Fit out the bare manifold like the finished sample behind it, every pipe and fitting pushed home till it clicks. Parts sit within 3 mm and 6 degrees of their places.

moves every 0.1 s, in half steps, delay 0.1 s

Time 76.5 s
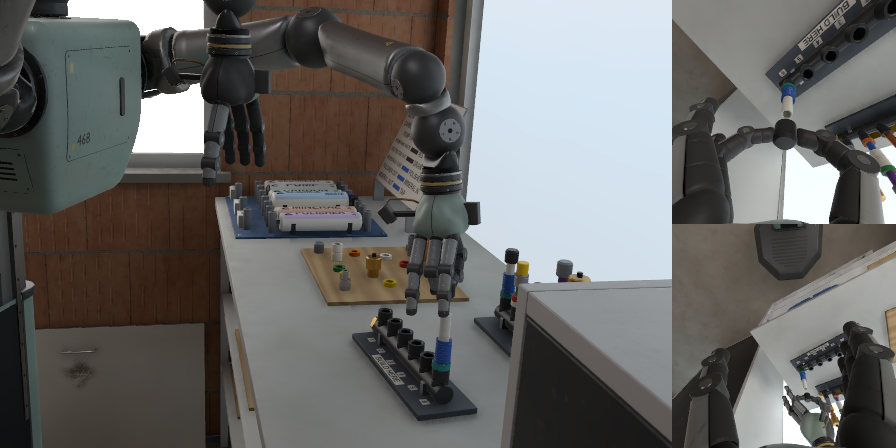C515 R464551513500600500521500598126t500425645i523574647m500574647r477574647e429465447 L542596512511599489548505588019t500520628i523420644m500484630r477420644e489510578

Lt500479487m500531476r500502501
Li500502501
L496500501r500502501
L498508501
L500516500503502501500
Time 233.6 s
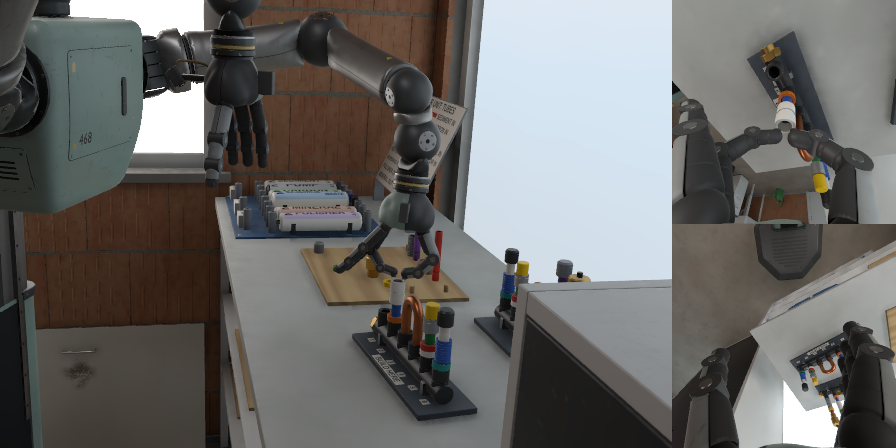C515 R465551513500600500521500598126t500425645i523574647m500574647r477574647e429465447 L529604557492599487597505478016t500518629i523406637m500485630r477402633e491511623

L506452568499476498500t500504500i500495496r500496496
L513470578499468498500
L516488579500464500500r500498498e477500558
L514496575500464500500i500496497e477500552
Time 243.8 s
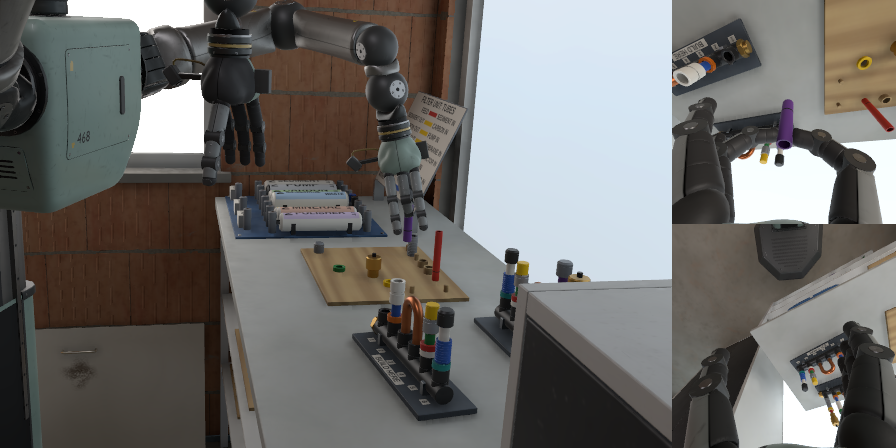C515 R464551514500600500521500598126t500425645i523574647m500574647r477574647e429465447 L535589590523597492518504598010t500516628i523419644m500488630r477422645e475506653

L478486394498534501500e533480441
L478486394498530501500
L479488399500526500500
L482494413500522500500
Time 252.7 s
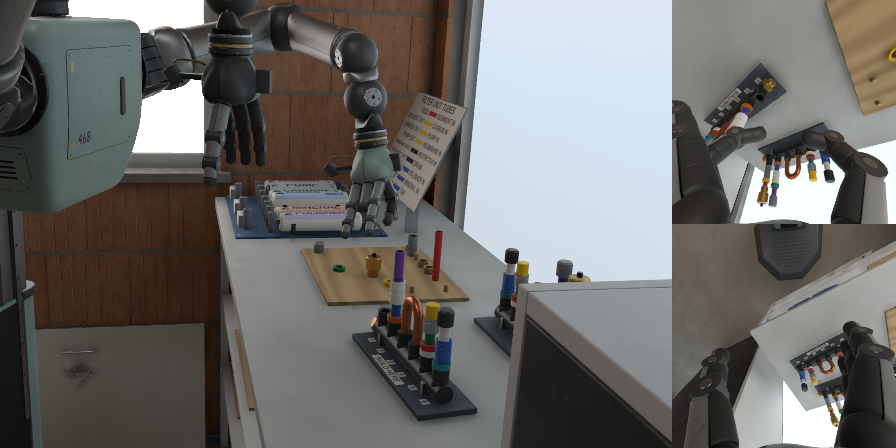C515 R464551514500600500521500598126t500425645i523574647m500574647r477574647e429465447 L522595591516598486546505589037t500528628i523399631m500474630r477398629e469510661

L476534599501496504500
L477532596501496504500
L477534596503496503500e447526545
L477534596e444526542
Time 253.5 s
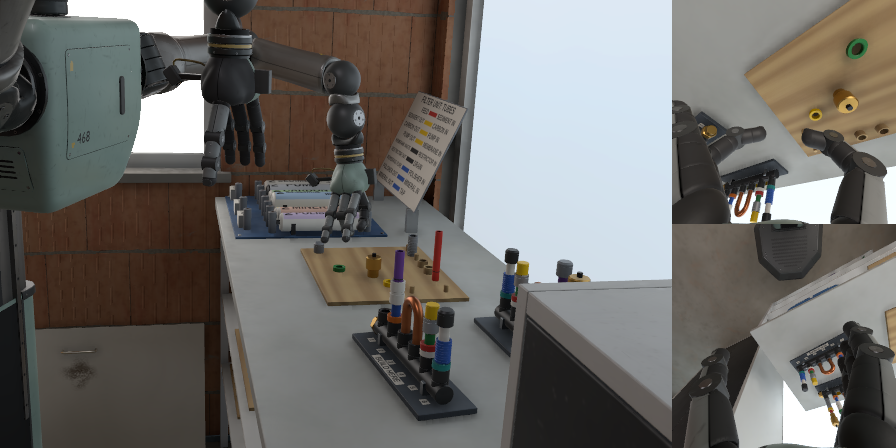C515 R464551514500600500521500598126t500425645i523574647m500574647r477574647e429465447 L512611634512599488541506591037t500528629i523399631m500474630r477398629e443524682

L478540594501498502500
L478548587501498502500
L480554574503498501500
L483556558
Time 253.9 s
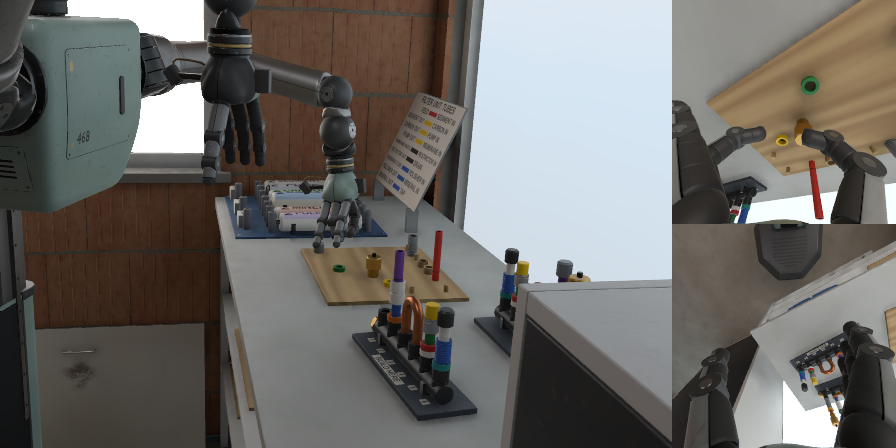C515 R464551514500600500521500598126t500425645i523574647m500574647r477574647e429465447 L508622653511599489540506591037t500528629i523399631m500474630r477398629e434529685

L490552535503498501500
L494542519
L496528506
L498514501
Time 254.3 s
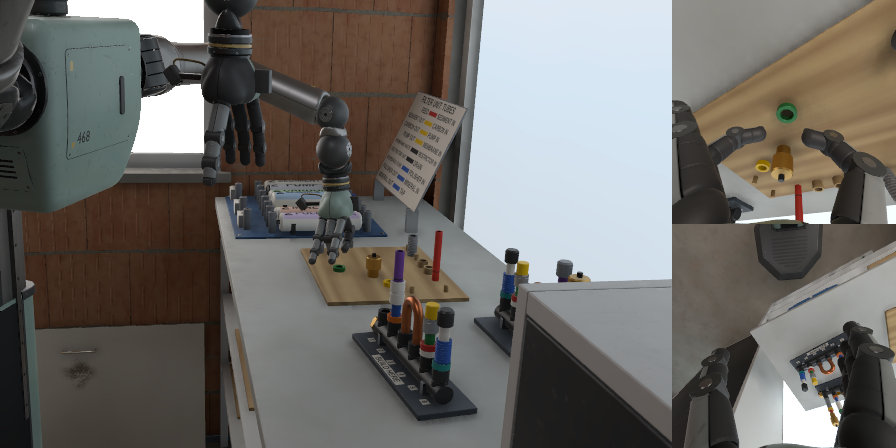C515 R464551514500600500521500598126t500425645i523574647m500574647r477574647e429465447 L506632659510599490539506592037t500528629i523399631m500474630r477398629e434530685

hold
hold
hold
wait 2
L496496495
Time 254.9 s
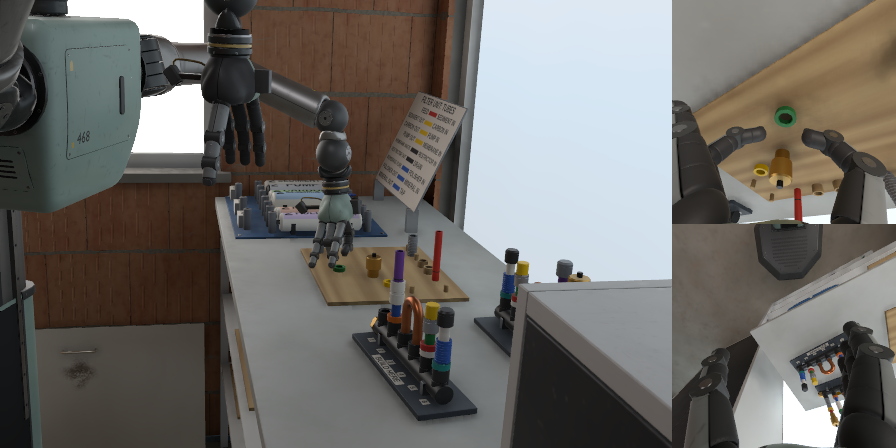C515 R464551514500600500521500598126t500425645i523574647m500574647r477574647e429465447 L507632659510599490539506592037t500528629i523399631m500474630r477398629e434530685

hold
hold
hold
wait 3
L497508499
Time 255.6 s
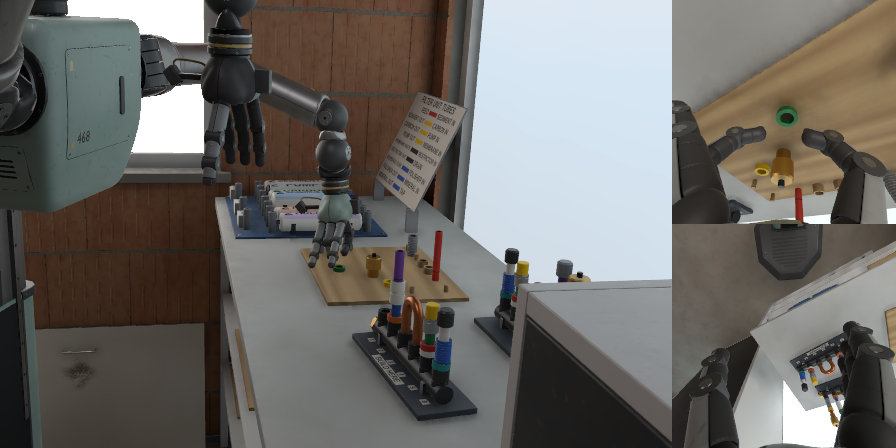C515 R464551514500600500521500598126t500425645i523574647m500574647r477574647e429465447 L506632658510599490539506592037t500528629i523399631m500474630r477398629e434530685

L497518499
L497528499499502498500
L497530499
L496524499
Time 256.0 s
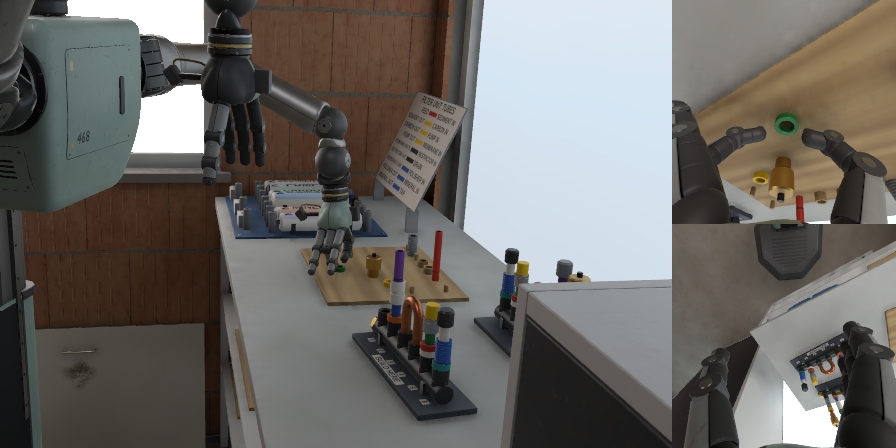C515 R464551514500600500521500598126t500425645i523574647m500574647r477574647e429465447 L506638658510599489540506591037t500528629i523399631m500474630r477398629e436530684

L497514499
hold
hold
L497502499500500500500t500501501
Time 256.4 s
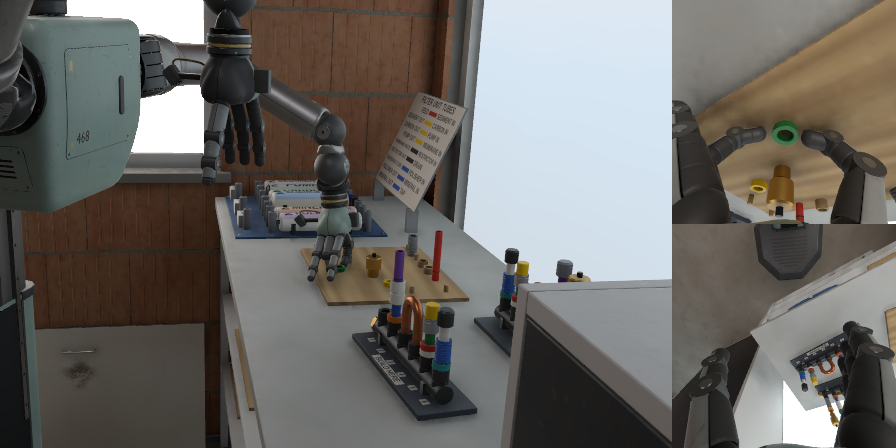C515 R464551514500600500521500598126t500425645i523574647m500574647r477574647e429465447 L506640659511599490540505591036t500527628i523399631m500474630r477398629e437530684

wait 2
Lt500500501m500502500
Lt500496501m500505500
hold
Lm500505500
Lt500497501m500505500
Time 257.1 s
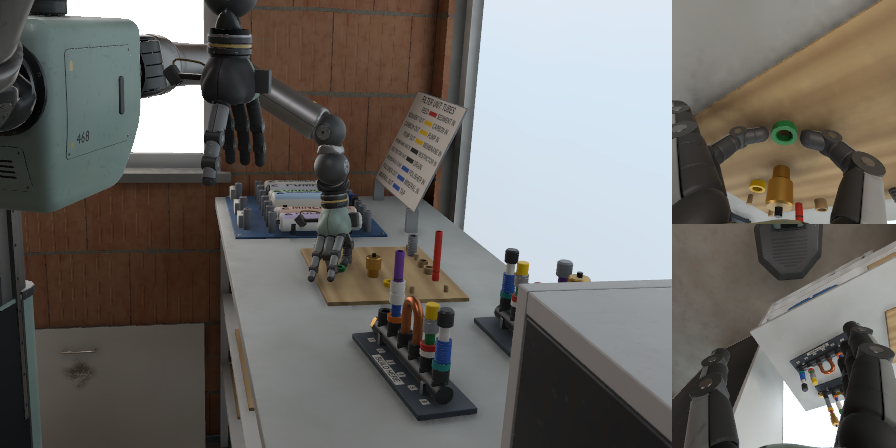C515 R464551514500600500521500598126t500425645i523574647m500574647r477574647e429465447 L507640659511599490540505592030t500525628i523399631m500478630r477398629e437530684

L494502496m500505500
Lt500497501m500505500
Lt500501500m500502499
Lt500498499i500501500m500505497r500502502
Lt500496498i500504503m500508495r500505504
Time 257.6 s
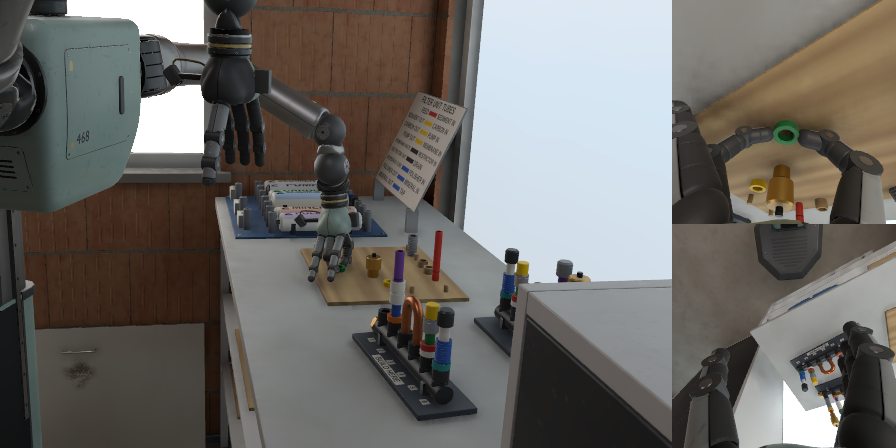C515 R464551514500600500521500598126t500425645i523574647m500574647r477574647e429465447 L506640659511599490540505591025t500524628i523399631m500482631r477398629e437530684

L496498499t500495498i500507505m500509495r500506505
L495486497t500494499i500506504m500509497r500506505
L497468497i500503502m500509497r500506505
L501436489t500495499i500501501m500506498r500507505
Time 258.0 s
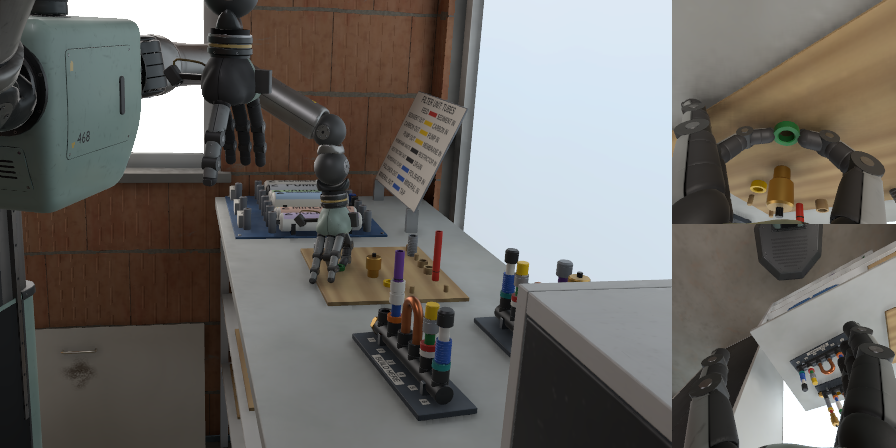C515 R464551514500600500521500598126t500425645i523574647m500574647r477574647e429465447 L506638658511599490540505591022t500523628i523411640m500483630r477404634e435530685

L502414480t500497500i500498499m500504499r500507504
L506406460500506500500t500497499i500497498r500507504
L509410444500514500500t500496499m500506498r500507504
L515422425501520502500t500495498i500499499m500507497r500506503
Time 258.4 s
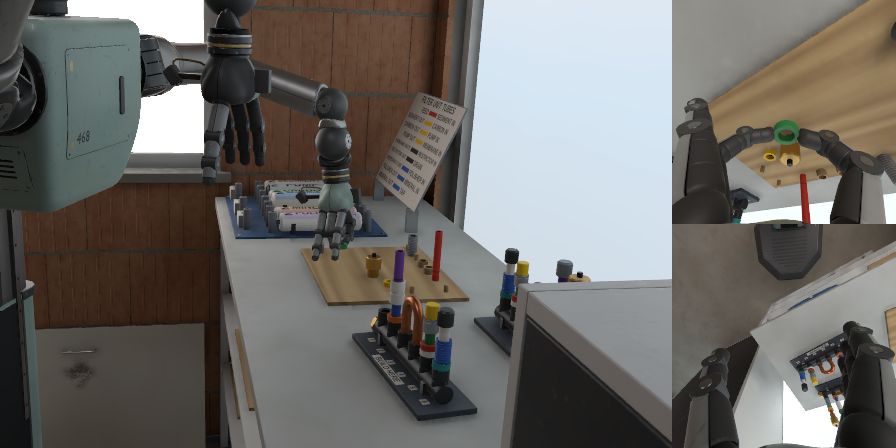C515 R464551514500600500521500598126t500425645i523574647m500574647r477574647e429465447 L507620653511599489543505590023t500523629i523411640m500483631r477412640e434529685

L517436412501522502500m500508496r500506503
L519450405500522500500t500496498i500500499m500507497r500505503
L520458401500524500500t500498499m500504498
L517466399500528500500i500495497r500500501
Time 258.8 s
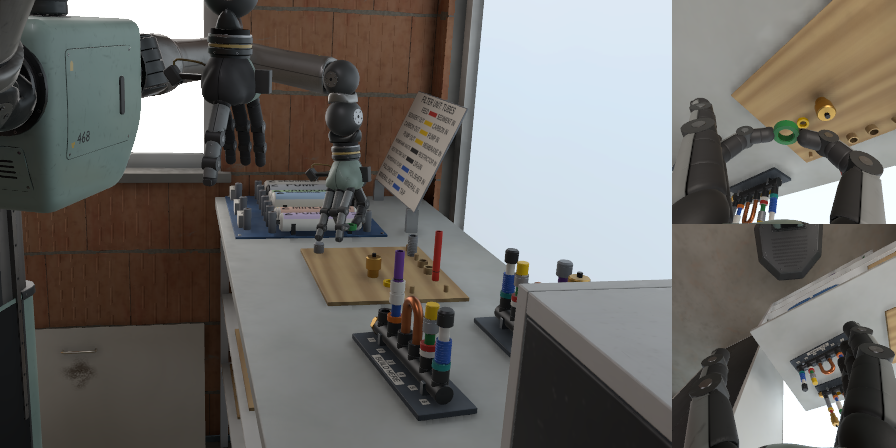C515 R464551514500600500521500598126t500425645i523574647m500574647r477574647e429465447 L512608634509599488557505582023t500523629i523415642m500483631r477419643e446523680

L519468397498530501500r500498499
L521468396498528501500i500494496
L522466394500530500500e575458439
L520468394500530500500e569450435
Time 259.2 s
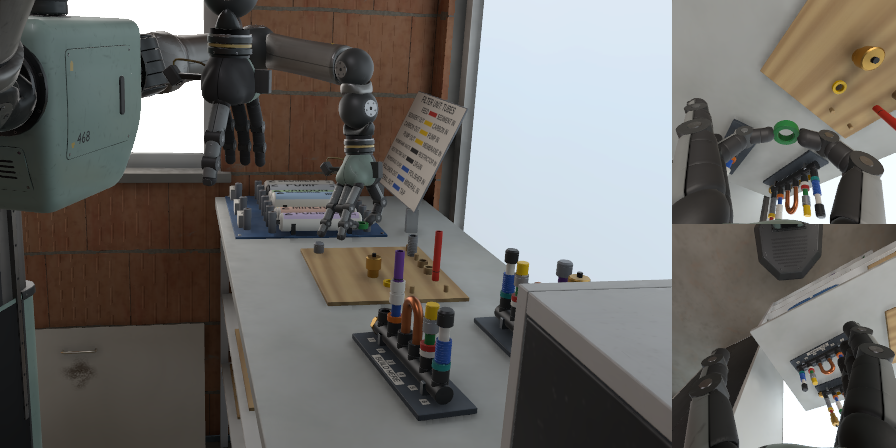C515 R464551514500600500521500598126t500425645i523574647m500574647r477574647e429465447 L516601612505599486574506567023t500523629i523411640m500483631r477418643e462517669

L519466399499530498500t500497499i500497498r500498499e562458433
L519468399499528498500e559468430
L517468398498526501500e556460420
L519468397498526501500e551458413
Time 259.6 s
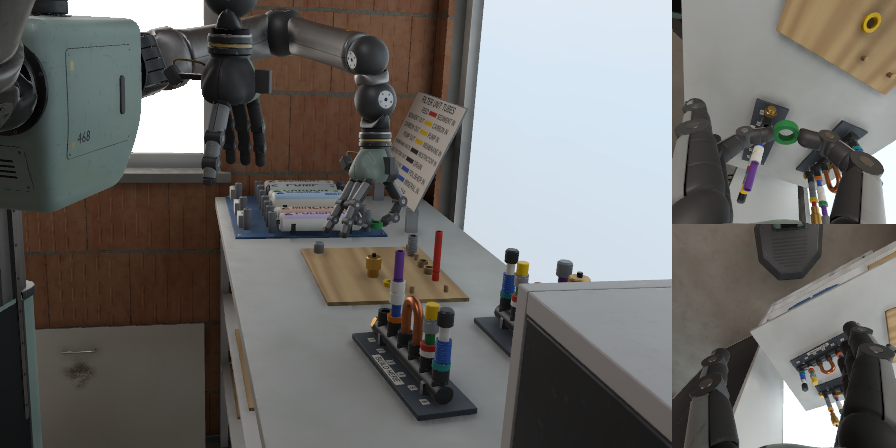C515 R464551514500600500521500598126t500425645i523574647m500574647r477574647e429465447 L521594589503599485587505549023t500523629i523409638m500483631r477416642e475507654

L520468401500524500500e545466413
L517472399499520498500e541474413
L515476406499518498500e536484417
L514482422500514500500e530492425
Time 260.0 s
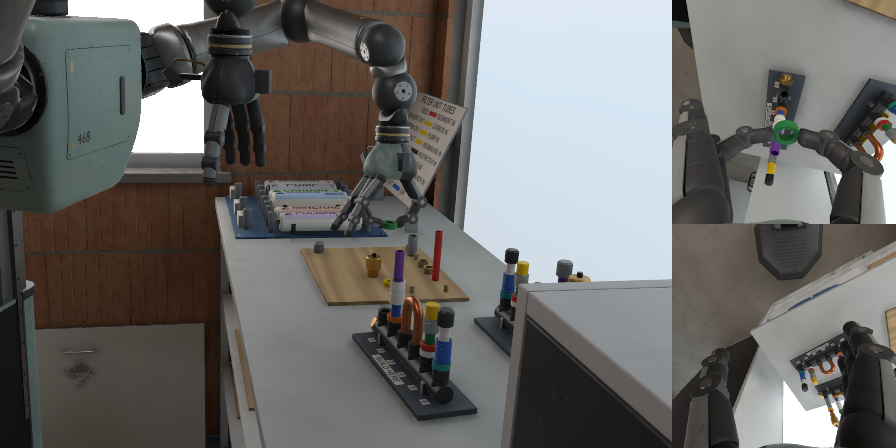C515 R464551514500600500521500598126t500425645i523574647m500574647r477574647e429465447 L526588568500599485594505534023t500523629i523408638m500483631r477416642e484501635

L510492442500508500500e520496441
L506498460
L502502480497502499500
L499502492
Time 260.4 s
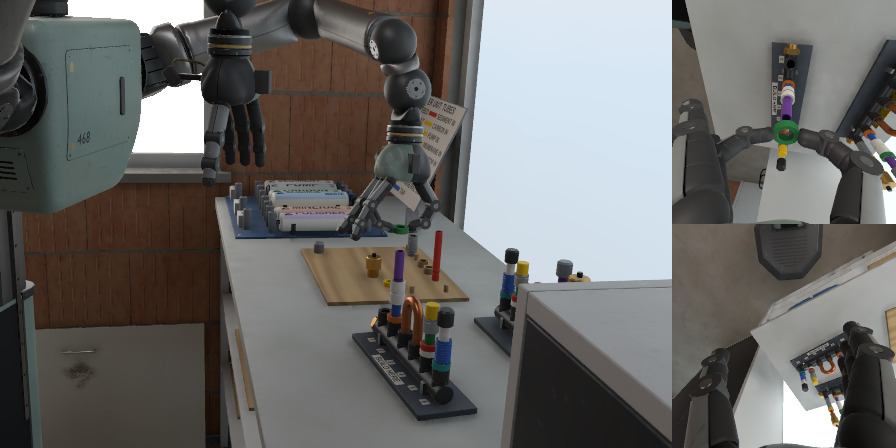C515 R464551513500600500521500598126t500425645i523574647m500574647r477574647e429465447 L528587556499599485596505529023t500523629i523408638m500483631r477416642e487500627

hold
hold
hold
hold
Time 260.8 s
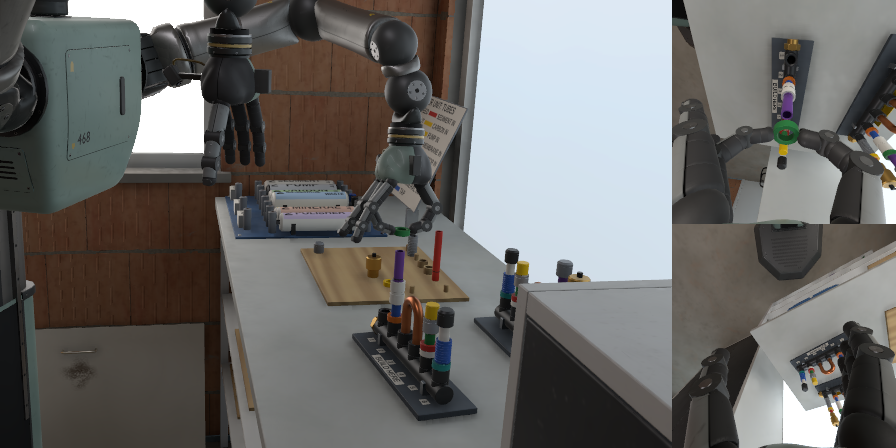C515 R464551514500600500521500598126t500425645i523574647m500574647r477574647e429465447 L528587555499599484596505528023t500523629i523408638m500483631r477416642e487501627

hold
L496500501
L497500503
hold
hold
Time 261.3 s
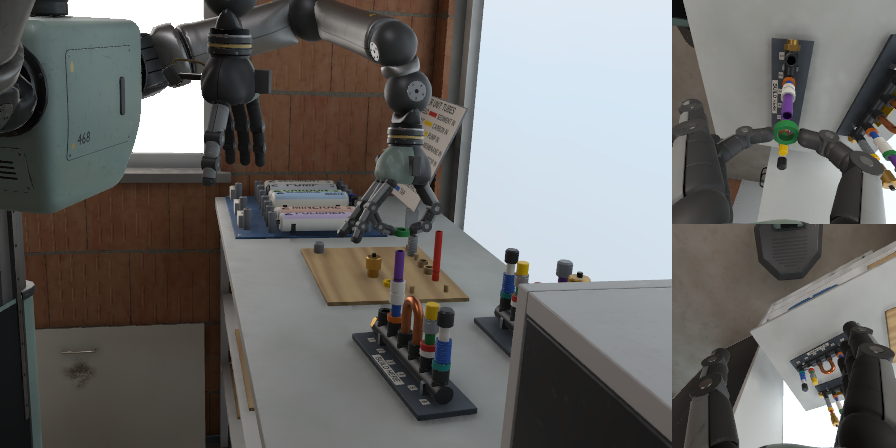C515 R464551514500600500521500598126t500425645i523574647m500574647r477574647e429465447 L528588556499599484596505528023t500523629i523408638m500483631r477416642e487501627

L497498499502500499500
hold
hold
hold
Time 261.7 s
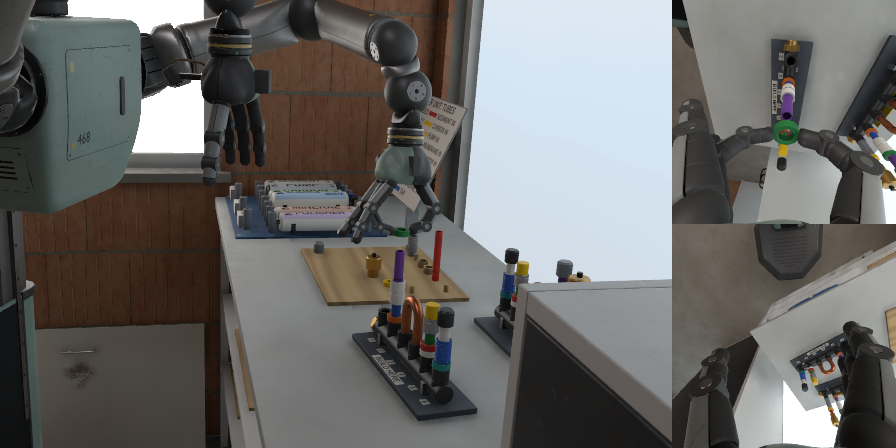C515 R464551514500600500521500598126t500425645i523574647m500574647r477574647e429465447 L528588556499599485596505528023t500523629i523408638m500483631r477416642e487501626

hold
hold
hold
L496500501
hold
hold
L497498499
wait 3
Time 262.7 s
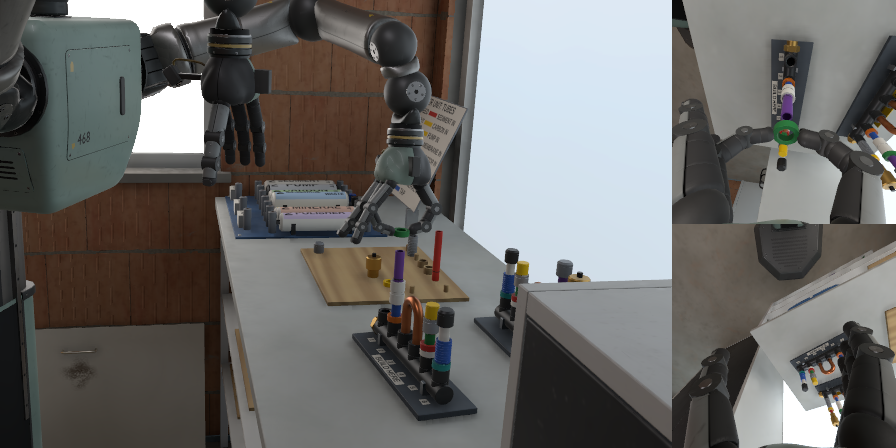C515 R464551514500600500521500598126t500425645i523574647m500574647r477574647e429465447 L528588556499599485596505528023t500523629i523408638m500483631r477416642e487501627

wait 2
L497508499
L499518498
L499522498501498497500
L497522499501498496500
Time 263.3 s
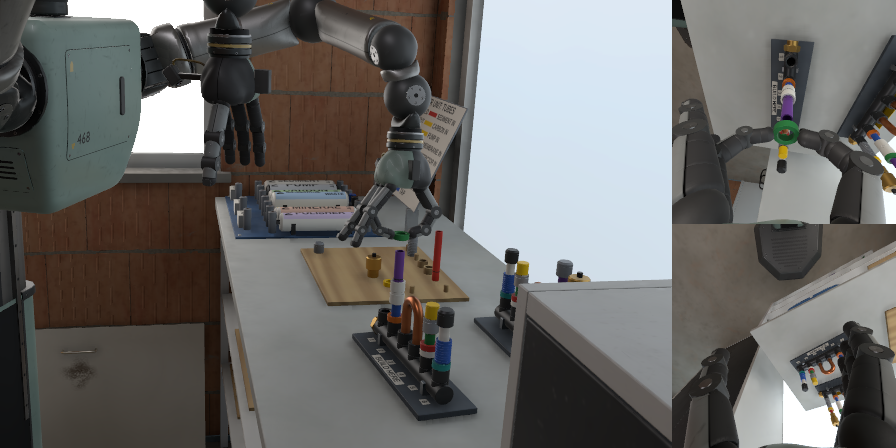C515 R464551514500600500521500598126t500425645i523574647m500574647r477574647e429465447 L529591556500599485596505528023t500523629i523408638m500483631r477416642e487503626

L496520499
L497516499
L497514499
L497510499
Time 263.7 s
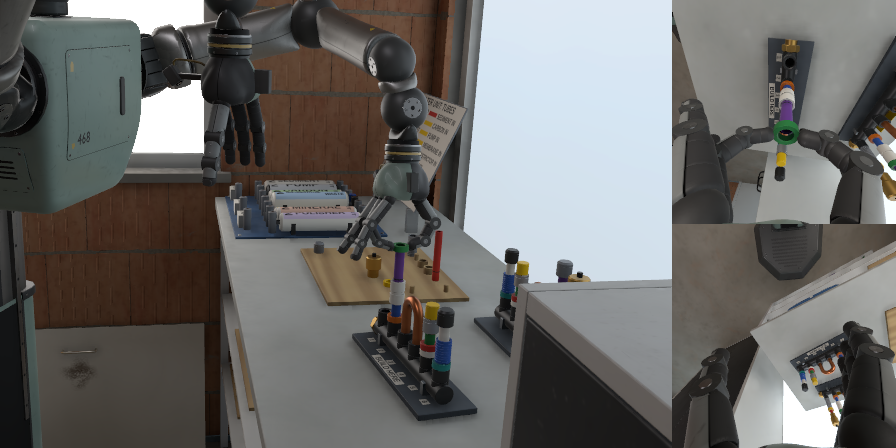C515 R464551514500600500521500598126t500425645i523574647m500574647r477574647e429465447 L528595555501599485596503529023t500523629i523408638m500483631r477416642e488505626

L498504501
hold
hold
hold
L497510499
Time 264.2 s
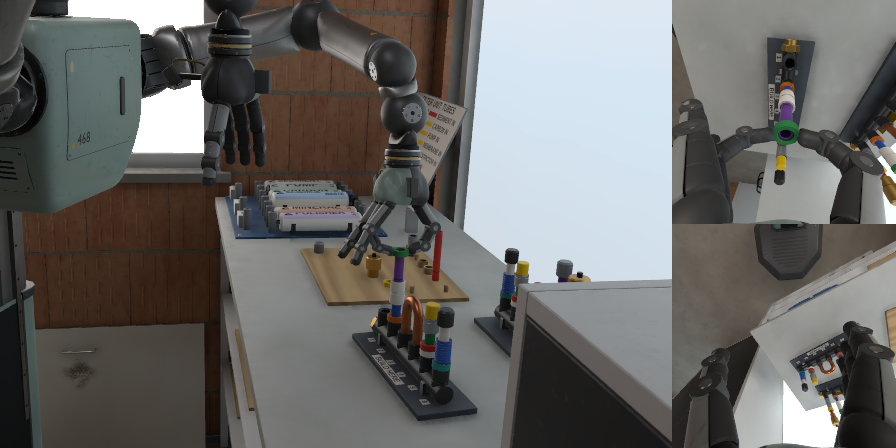C515 R464551514500600500521500598126t500425645i523574647m500574647r477574647e429465447 L528596555501599485596503529023t500523629i523408638m500483631r477416642e488505626

L497522499
L498534501
L498538501
L498532501
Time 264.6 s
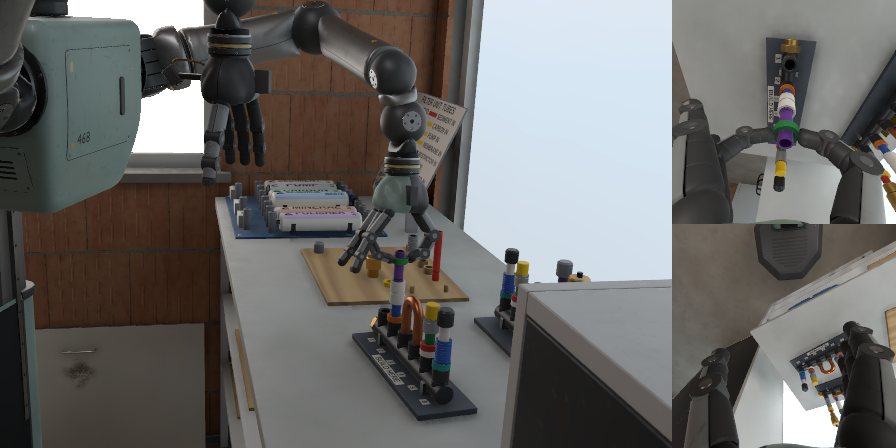C515 R464551514500600500521500598126t500425645i523574647m500574647r477574647e429465447 L528602555501599485596503529023t500523629i523408638m500483631r477416642e489509626

L496524501
L496516499
L497512499
hold
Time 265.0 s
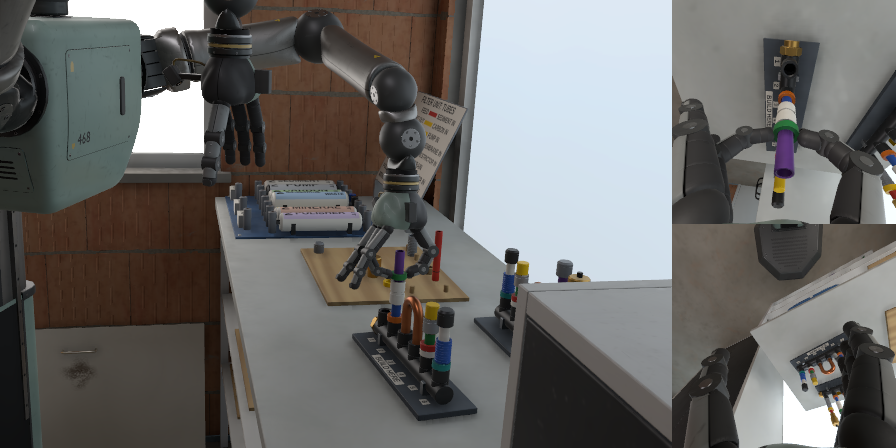C515 R464551514500600500521500598126t500425645i523574647m500574647r477574647e429465447 L528607555501599485596503529023t500523629i523408638m500482631r477416642e490512626

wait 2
Lt500498499m500503499
L496496501t500499500m500501500
Lt500501500m500499500
L497498499
